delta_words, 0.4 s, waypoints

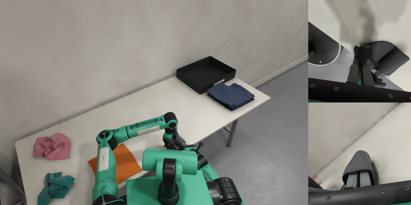R 137 1160 946, -55 0 84, 73 50 47, 4. L 65 1081 861, 0 100 0, 47 0 88, 7. Base. Camera 2039, -2 65 76, 100 3 0

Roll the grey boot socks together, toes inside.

R left 5 near 3 tipaway 10 tipright 15 close 4 L right 0 close 1 B500500500
